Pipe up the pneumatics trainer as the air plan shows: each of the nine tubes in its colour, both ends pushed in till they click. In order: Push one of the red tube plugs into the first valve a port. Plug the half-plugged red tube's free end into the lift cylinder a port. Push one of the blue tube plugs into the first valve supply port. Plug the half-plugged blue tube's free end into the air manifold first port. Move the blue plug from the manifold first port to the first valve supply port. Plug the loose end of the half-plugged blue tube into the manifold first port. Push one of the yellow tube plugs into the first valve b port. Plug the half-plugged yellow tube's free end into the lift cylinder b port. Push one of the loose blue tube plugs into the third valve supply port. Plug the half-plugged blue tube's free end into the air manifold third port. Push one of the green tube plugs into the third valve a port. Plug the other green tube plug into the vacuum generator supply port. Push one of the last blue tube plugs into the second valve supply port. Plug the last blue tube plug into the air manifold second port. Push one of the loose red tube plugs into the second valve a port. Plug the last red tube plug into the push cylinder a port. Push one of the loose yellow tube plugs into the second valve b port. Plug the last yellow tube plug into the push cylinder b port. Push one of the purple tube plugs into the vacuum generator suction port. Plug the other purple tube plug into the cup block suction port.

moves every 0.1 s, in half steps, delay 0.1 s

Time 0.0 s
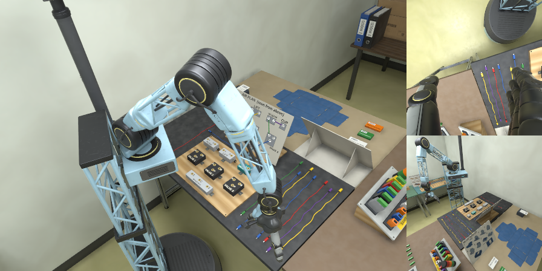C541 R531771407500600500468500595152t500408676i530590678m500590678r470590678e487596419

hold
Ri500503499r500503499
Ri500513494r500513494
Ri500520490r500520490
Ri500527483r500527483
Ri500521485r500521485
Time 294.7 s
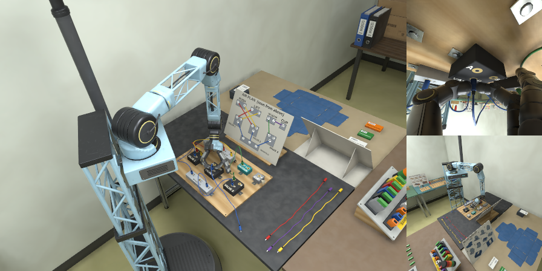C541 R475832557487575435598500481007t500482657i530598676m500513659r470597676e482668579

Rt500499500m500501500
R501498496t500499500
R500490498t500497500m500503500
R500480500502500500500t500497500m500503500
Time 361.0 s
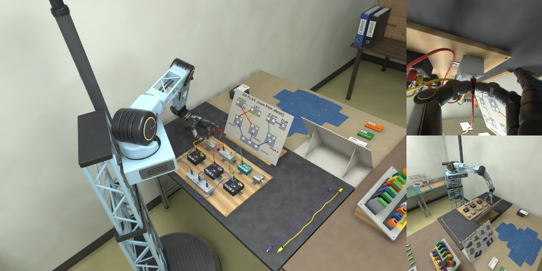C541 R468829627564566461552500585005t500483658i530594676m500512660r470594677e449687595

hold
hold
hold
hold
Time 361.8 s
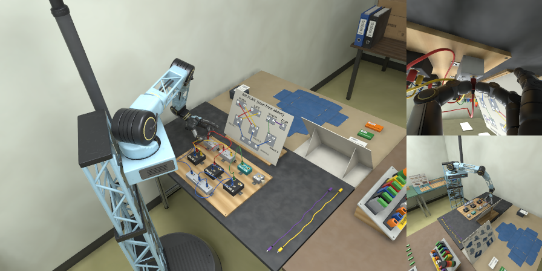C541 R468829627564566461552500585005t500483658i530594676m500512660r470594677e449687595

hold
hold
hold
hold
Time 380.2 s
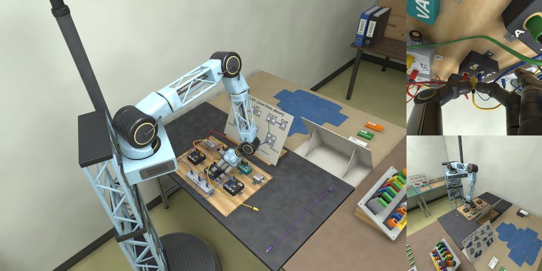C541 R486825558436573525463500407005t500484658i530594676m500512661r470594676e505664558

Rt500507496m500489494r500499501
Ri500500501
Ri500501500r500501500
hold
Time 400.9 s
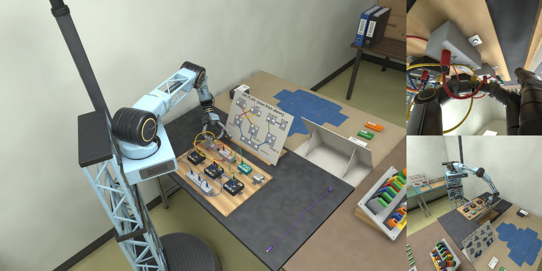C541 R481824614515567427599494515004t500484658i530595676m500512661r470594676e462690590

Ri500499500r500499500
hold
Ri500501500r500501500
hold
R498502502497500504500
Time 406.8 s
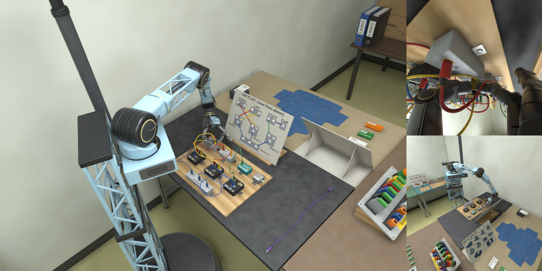C541 R480831612510574434599500515006t500484657i530595676m500513659r470601674e467689587

R503508496t500508495i500508497m500486492r500506496
Rt500501499i500516491m500497498r500516489
R501506496t500496501i500521487m500505501r500517488
R500504498t500495501i500516489m500506501r500515489
R500502498t500495501i500512491m500507502r500511491
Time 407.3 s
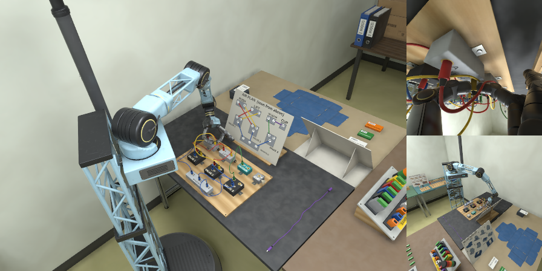C541 R481831612510574434599500515010t500482657i530613666m500515659r470616664e468689587

R500492498t500496501i500508494
R500480500502500500500t500499500
R499460504508500502500i500504497e522448494
R499442504513500505500m500499500e536416485
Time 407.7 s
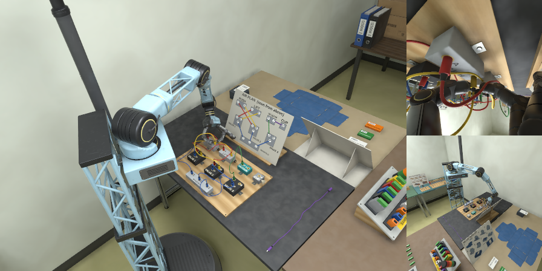C541 R481829612510575434599500515019t500478658i530623658m500521660r470624657e468687587

R503430507525502509500
R501428506534504513500e571374451
R501432506544504517500e585370429
R501442506555506521500e590376414
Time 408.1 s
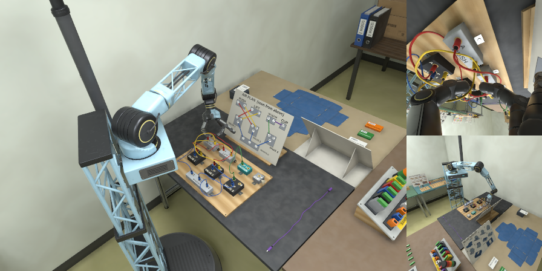C541 R480814614503589454599505515018t500478658i530624657m500520660r470625657e482659578

R501450506563506522500e593388398
R501450506563504522500
R501436506548498517500
R502408509515486507500
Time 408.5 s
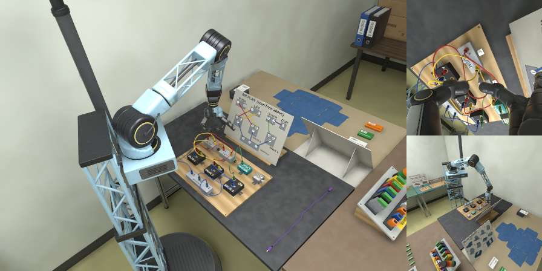C541 R480805616490599489598511516018t500478658i530624657m500520660r470625657e495642563

R508402491490476498500e493436474
R522426449477468493500e491452482
R538460408473464495500e505470476
R547486385474462499500e515486474
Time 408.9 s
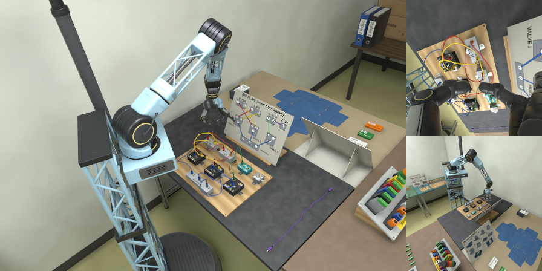C541 R484787607496598479592512536018t500478658i530624657m500520660r470625657e496626554

R546500381475462503500e524496470
R546506381476464508500e529500465
R546506381480464510500e535502458
R548506379483464513500e539502448
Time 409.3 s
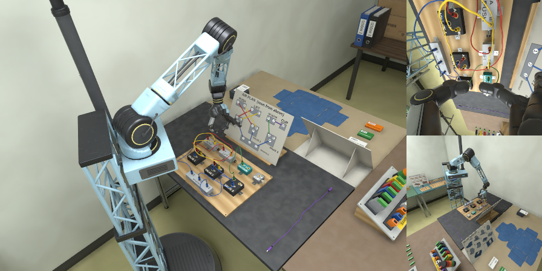C541 R493787586499594466581521555018t500478658i530624657m500520660r470625657e500625548

R546504379486462518500e542500439
R546502379488462520500e544500431
R546502381490462522500e545500425
R546502381491464525500e547502417
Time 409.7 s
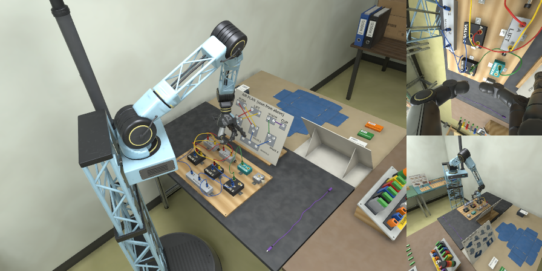C541 R502788560498591458560535572018t500478658i530624657m500520660r470625657e509625535

R546500381495464527500e546504409
R546500379496464530500e543504402
R544502378496464530500e538504401
R544502380498464532500e534508399
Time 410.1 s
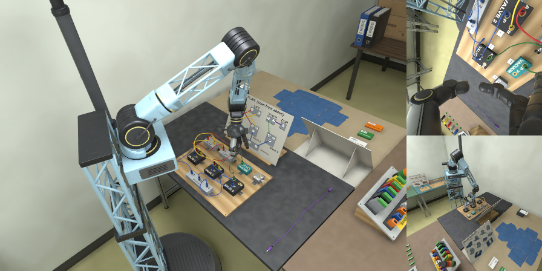C541 R512788535492588453530547583018t500478658i530624657m500520660r470625657e519625516

R544502380500464533500e531512392
R546504379501466535500e530516388
R544508378501468535500e525520391
R546510381503470535500e520526396
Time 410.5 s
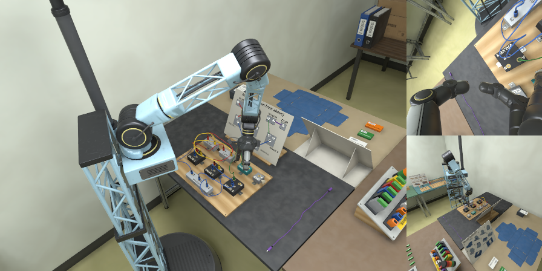C541 R521789510483585451496549587018t500478658i530624657m500520660r470625657e525627493

R543512382505470536500e516532397
R544516380505472536500e512534396
R544522378505474536500e511544402
R543528382507478538500e510554408
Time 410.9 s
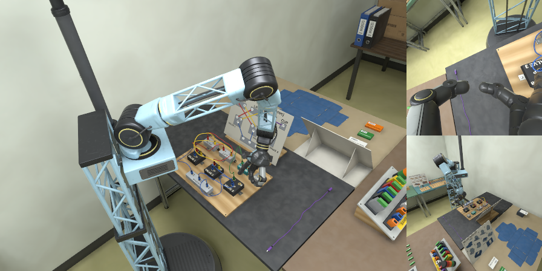C541 R530791485471581449466541585018t500478658i530624657m500520660r470625657e529633471

R543534384509480536500e507562412
R541544386509482536500e505572420
R537558393512484535500e507588432
R533576405512486535500e507604444
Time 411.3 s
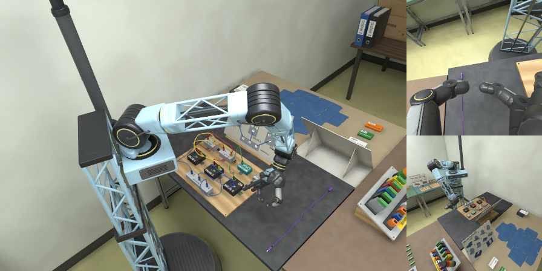C541 R539801458455574451444519580018t500478658i530624657m500519660r470625657e531651448

R528590418512490531500e506620456
R522602429513492529500e506626479
R518606440512494525500
R512604449512494521500e506612524
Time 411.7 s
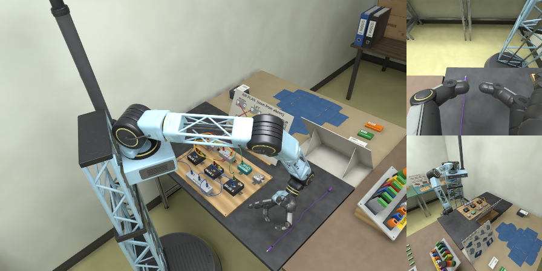C541 R544818444443568454438500578018t500478658i530624657m500519660r470625657e531670442

R508596457511496516500e500604522
R506580471508496512500e492590511
R498562479505498507500
R496542489504498503500
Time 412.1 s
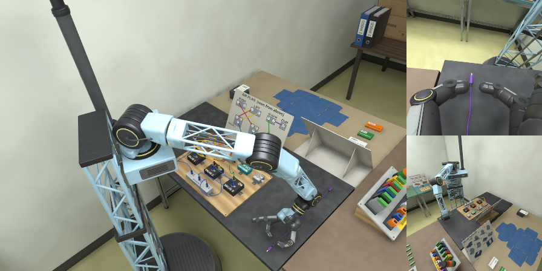C541 R545837436435563458437486577018t500478658i530624657m500519660r470625657e530697444

R497524495
hold
hold
hold
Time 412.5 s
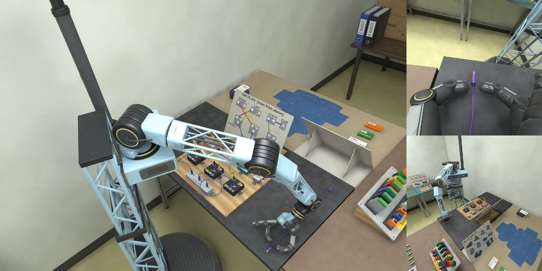C541 R545841435435563458437485576018t500478658i530624657m500519660r470625657e530700444

R498502500
R496504497
R493504497
R493504497
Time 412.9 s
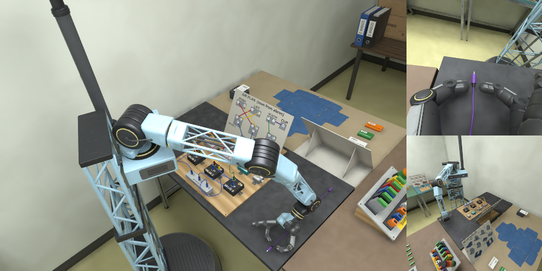C541 R544841435435564458437485576018t500478658i530624657m500519660r470625657e530700444

R493504497
R493506495
R495506495
R494506497500498500500
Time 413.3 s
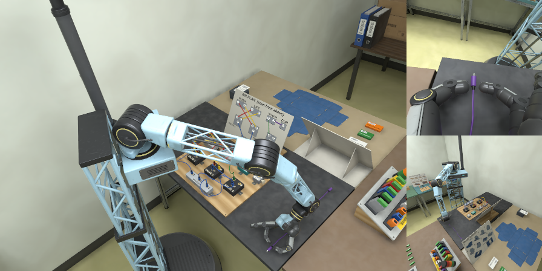C541 R543842434435564458437485576018t500478658i530624657m500519660r470625657e530700444

R494506497
R494508497
R494508497
R496508497
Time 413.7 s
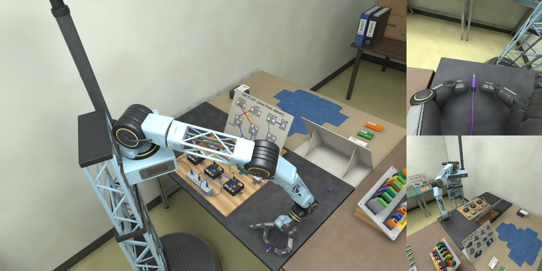C541 R541844433435564458436485576018t500478658i530624657m500519660r470625657e529701443

R496508497
R500500500
hold
Rt500500501
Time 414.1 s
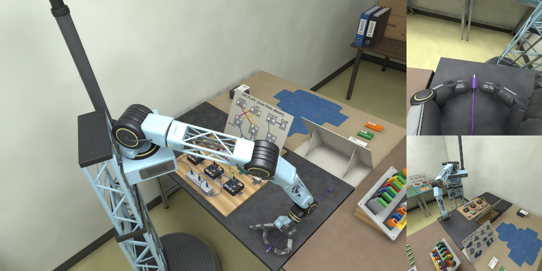C541 R541844433436564458436486576017t500479657i530624657m500519660r470625657e529701444

hold
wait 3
Rt500503500m500496500
R498500500t500505500m500495500
Rm500495500
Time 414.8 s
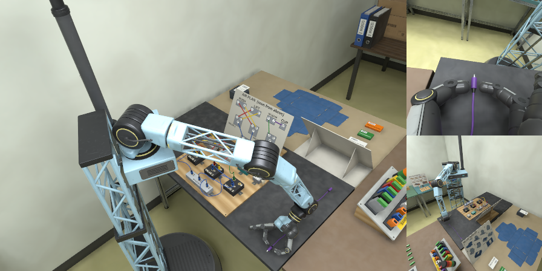C541 R541844433436564458436486576012t500481658i530624657m500517660r470625657e529701443

Rt500504500m500495500
Rt500503500m500495500
Rt500503500m500495500
Rt500501499m500496498r500499501
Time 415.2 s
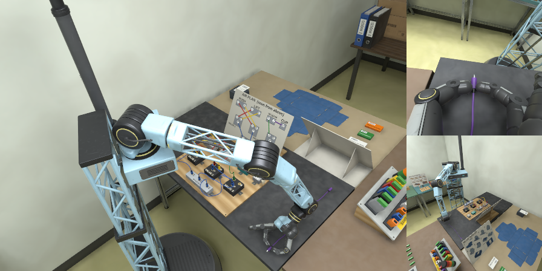C541 R541844433435564458436485576005t500484658i530624657m500513661r470625657e529701443

Rt500504497i500494505m500491494r500494505
Rt500508494i500493506m500485490r500493506
Rt500509494i500492506m500485490r500492506
R500498500t500505497i500492506m500490494r500492506
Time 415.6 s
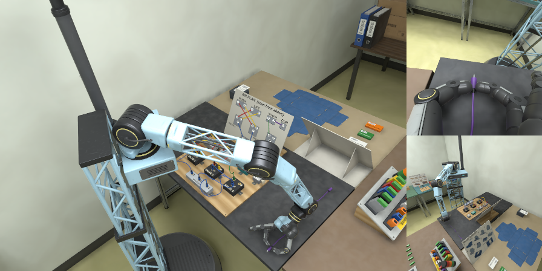C541 R541844433435564458436485576005t500484658i530618662m500512661r470619661e529701443

R500494500t500506496i500492506m500489493r500492506
R500492500t500507495i500492505m500487491r500492506
R500490500t500509494i500492505m500485490r500492505
R500492500t500510494i500492505m500483489r500492505
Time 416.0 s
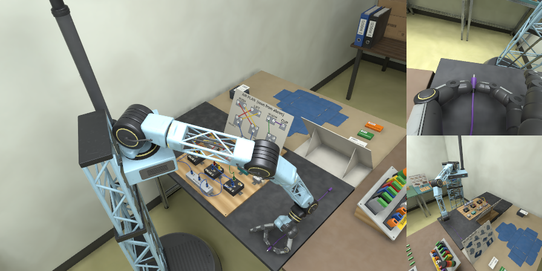C541 R541843433435564458436485576005t500484658i530608669m500512660r470611667e530700443

Rt500509494i500492505m500485490r500492505
Rt500506497i500492504m500490494r500492505
Rt500505497i500492504m500491495r500492505
Rt500506496i500494503m500489493r500492504
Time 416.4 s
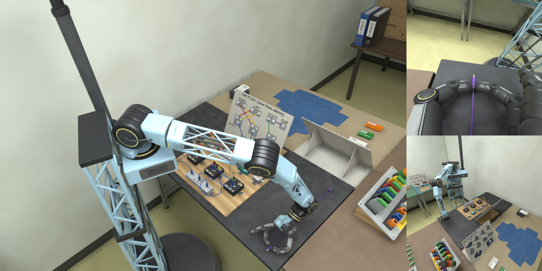C541 R541842433435564458436485576005t500484658i530598675m500512660r470604672e530699443

R500494500t500508495m500486491r500492504
R500486500t500509494m500484490
R500468502494502497500t500511493m500482488r500493503
R499448506489502492500t500509494i500499500m500484490
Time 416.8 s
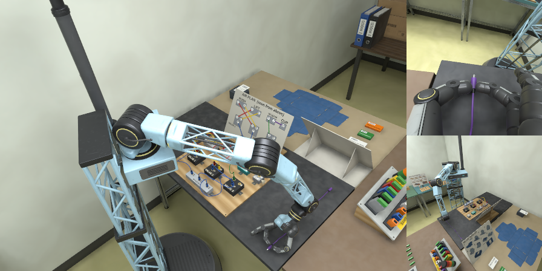C541 R541839433436564458436486576005t500484658i530595676m500512660r470597675e530696443

R500426522480504486500t500508495m500486491r500497501
R496410540475506483500t500509494m500484490e519404538
R495398556469508480500t500511493m500482488
R496392564468510477500t500512493m500481487
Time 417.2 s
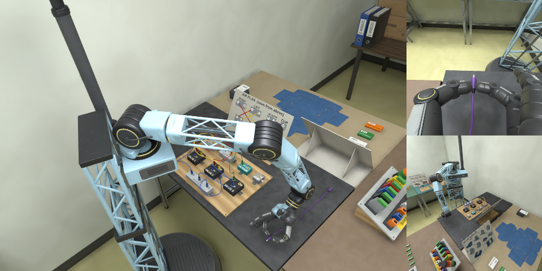C541 R540824438441564450438504578005t500484658i530594677m500512660r470594676e533681447

R496394575467510473500e509396581
R494400584461512470500t500513492m500479486e504408596
R492416596458514463500e499422618
R489432608457516457500e494438633
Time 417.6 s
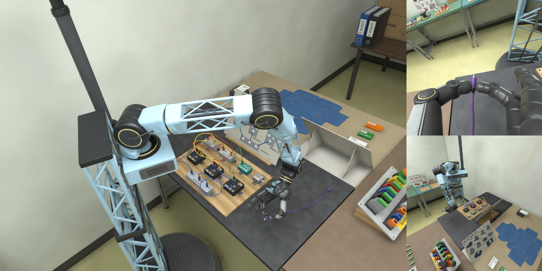C541 R539801456452561437451541577005t500484658i530594676m500512660r470594676e534655470

R488450616461516452500e488450636
R489464618464518446500e482464635
R489476618470522443500
R489484620477524442500
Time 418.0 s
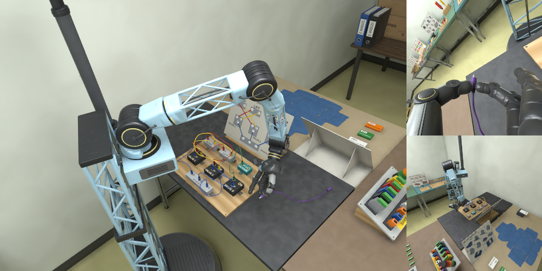C541 R537794477464559428479570568005t500484658i530594676m500512660r470594676e532647491

R487492620483526442500
R487498618487528440500
R488502614491528441500e461484598
R488504614495530440500e458484592
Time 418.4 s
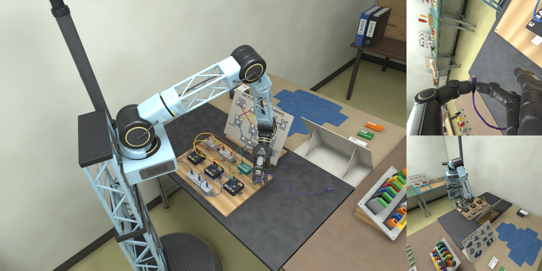C541 R535792502476563426524578558005t500484658i530594676m500512660r470594676e525643516

R487510610497532440500e454488591
R487516608500532439500e451498592
R488524606502532439500e448504592
R486532605503532442500e445516593
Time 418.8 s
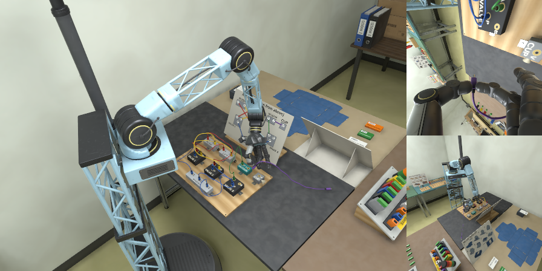C541 R533795525489569428566559546005t500484658i530594676m500512660r470594676e516641536

R486548601503532442500e443534595
R489568598505532444500
R489582588506528450500
R492588574504524456500
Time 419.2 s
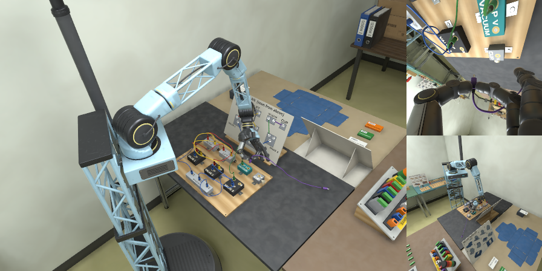C541 R530809548502573431594521526005t500484658i530594676m500512660r470594676e501653560

R492582553505518466500
R495572534505512476500
R499554516505506487500
R499538506503502493500
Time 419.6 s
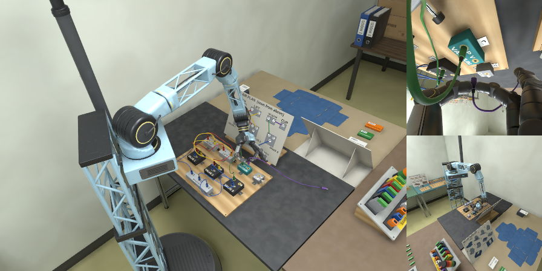C541 R529823556508573432599504516005t500484658i530594676m500512660r470594676e495665568

R500520500
Rt500510495m500484491e502504498
Rt500506496i500498501m500490494r500498501
Ri500499500r500499501
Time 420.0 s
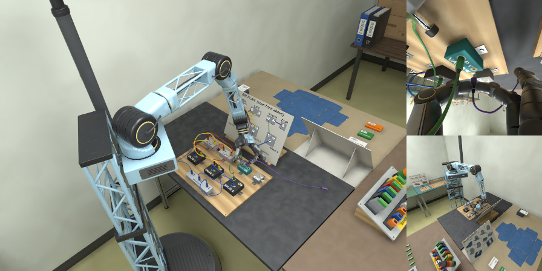C541 R529827557509573433599501515005t500484658i530594676m500512661r470594676e494670570

hold
R500500500500500498500t500506497i500501500r500501500
R500500500
hold
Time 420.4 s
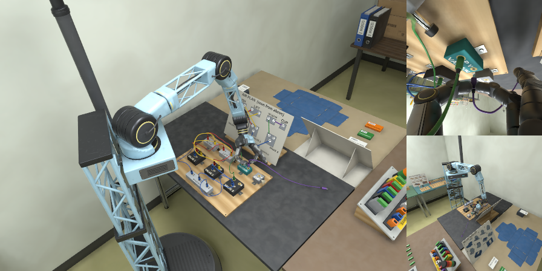C541 R529827557510573433599501515005t500484658i530594677m500512661r470594677e494669570

hold
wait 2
R498502500
R498504502
R497508504
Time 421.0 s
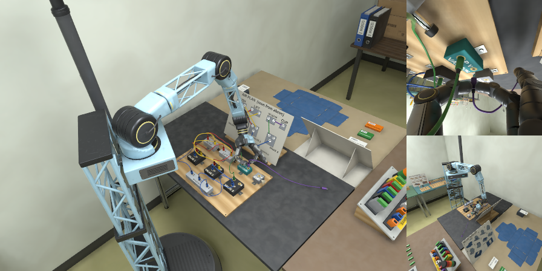C541 R529827557510573433599501515005t500484658i530594677m500512661r470594677e494669570

R497508504
R498510502
R500510500
R500512498
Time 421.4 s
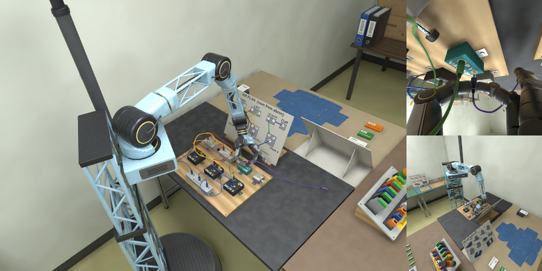C541 R529829557510573433599501515005t500484658i530594677m500512661r470594677e494672570

R500510498
R500508500
R500506500t500507496i500501499m500488493
R498506498t500508495m500486492
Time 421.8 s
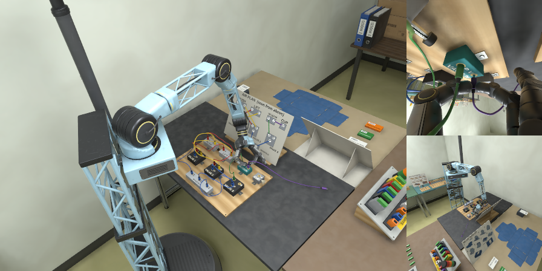C541 R529830557510573433599501515005t500484658i530594677m500512660r470594677e494673570

R498506498t500510495m500484491
R498506498t500511494m500482490
R500508500t500512493m500481488
R500510498t500514492m500479487
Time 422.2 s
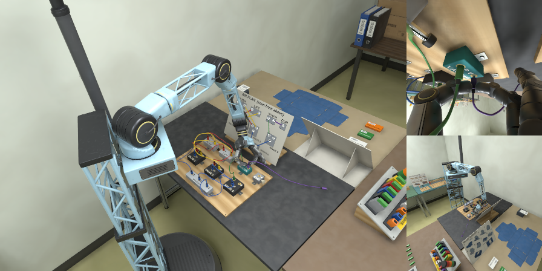C541 R529831557510573433599500515005t500484658i530595676m500512660r470594677e494674570

R498512498
hold
R500508500
hold
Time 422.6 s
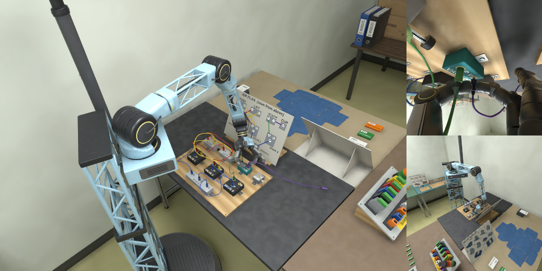C541 R529832557510573433599501515005t500484658i530595676m500512660r470594677e494675570

hold
hold
hold
R500500500t500507496m500488494
